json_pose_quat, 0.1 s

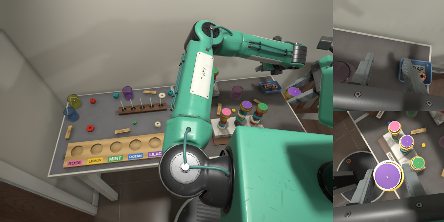R 369 -55 338, 7 50 -87, 99 -13 0, 46. L 689 -78 162, 59 16 -80, 26 -97 0, 47. Base. Camera -59 250 788, 57 13 -81, 15 -99 -4
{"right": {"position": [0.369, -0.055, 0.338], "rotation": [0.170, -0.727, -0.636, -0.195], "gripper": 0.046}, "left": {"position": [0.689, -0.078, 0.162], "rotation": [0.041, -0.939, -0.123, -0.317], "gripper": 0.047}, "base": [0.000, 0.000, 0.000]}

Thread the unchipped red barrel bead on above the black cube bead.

{"right": {"position": [0.369, -0.055, 0.339], "rotation": [0.169, -0.727, -0.637, -0.194], "gripper": 0.033}, "left": {"position": [0.680, -0.027, 0.177], "rotation": [0.044, -0.938, -0.131, -0.317]}}
